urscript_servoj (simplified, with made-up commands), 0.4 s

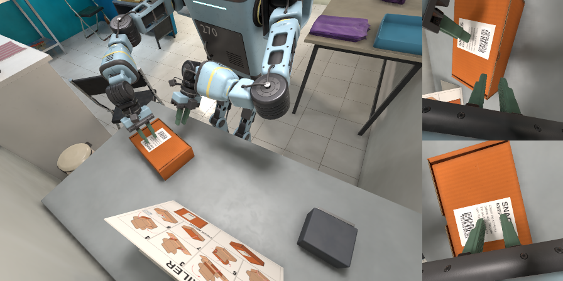R joints 100 8 -101 61 99 -59 -36, 576 24 103, 4 33 -94, 100 -7 2, 28. L joints 91 31 -96 124 36 -87 2, 448 87 133, 55 -3 -83, -83 6 -55, 22. Torso joints 470. Base. Camera 699 587 700, -37 -47 -80, -69 72 -11
right: servoj([1.7415, 0.1397, -1.7583, 1.0696, 1.7314, -1.0231, -0.6309])
right: rq_move(190)
left: servoj([1.5945, 0.5466, -1.6810, 2.1581, 0.6274, -1.5170, 0.0397])
left: rq_move(204)
set_torso([0.470])
set_base([0.000, 0.000, 0.0000])

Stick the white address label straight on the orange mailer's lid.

right: servoj([1.7552, 0.1957, -1.8180, 1.2493, 1.6843, -0.9566, -0.4964])
left: servoj([1.5934, 0.5462, -1.6817, 2.1567, 0.6271, -1.5163, 0.0396])
set_base([0.000, 0.000, -0.0001])
